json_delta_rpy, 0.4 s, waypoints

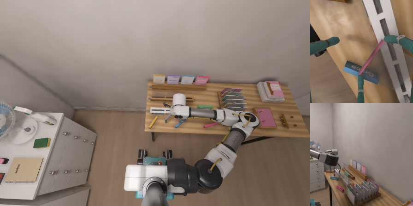R 414 -130 57, -1 3 -100, 59 -81 -3, 113, tips 0 -60 200, 55 30 200, -58 31 200. Base. Camera 66 -6 1063, 43 2 -91, 3 -100 0

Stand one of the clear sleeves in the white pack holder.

{"arm": {"position": {"x": 8.7, "y": -13.2, "z": 47.1}, "rotation": {"roll": 0.2, "pitch": -0.1, "yaw": 0.0}, "thumb": {"thumb_x": 0.0, "thumb_y": -3.0, "thumb_z": 0.0}, "index": {"index_x": 0.3, "index_y": 2.8, "index_z": 0.0}, "middle": {"middle_x": 4.8, "middle_y": 0.3, "middle_z": -0.1}}, "base": {"forward": 0.1, "left": -0.2, "turn_left": 0.0}}
